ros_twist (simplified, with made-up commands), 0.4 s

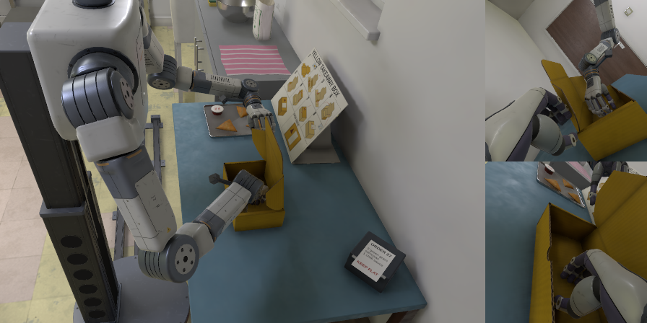R 415 -9 818, 1 1 -100, 45 89 1, 30, tips 15 23 125, 21 68 125, 4 69 125, -13 69 121, -27 71 109. L 477 188 924, 7 -70 -71, -7 70 -71, 27, tips 15 -25 125, 21 -65 125, 4 -69 125, -13 -69 122, -28 -71 109. Base. Camera 196 -828 1761, 17 73 -67, 99 -15 8

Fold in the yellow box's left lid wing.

right_twist: {linear: {x: 0.000, y: 0.000, z: 0.000}, angular: {x: 0.00, y: 0.00, z: 0.00}}
right_gripper: {position: 0.014}
right_thumb: {thumb_x: -0.001, thumb_y: 0.003, thumb_z: 0.000}
right_index: {index_x: 0.000, index_y: 0.000, index_z: 0.000}
right_middle: {middle_x: 0.000, middle_y: 0.000, middle_z: 0.000}
right_ring: {ring_x: 0.000, ring_y: 0.000, ring_z: 0.000}
right_little: {little_x: 0.000, little_y: 0.000, little_z: 0.000}
left_twist: {linear: {x: -0.039, y: -0.080, z: -0.008}, angular: {x: 0.00, y: -0.01, z: 0.39}}
left_gripper: {position: 0.028}
left_thumb: {thumb_x: 0.000, thumb_y: 0.000, thumb_z: 0.000}
left_index: {index_x: 0.001, index_y: -0.005, index_z: 0.001}
left_middle: {middle_x: 0.000, middle_y: 0.000, middle_z: 0.000}
left_ring: {ring_x: 0.000, ring_y: 0.000, ring_z: 0.000}
left_little: {little_x: 0.000, little_y: 0.000, little_z: 0.000}
cmd_vel: {linear: {x: 0.000, y: 0.000}, angular: {z: 0.000}}
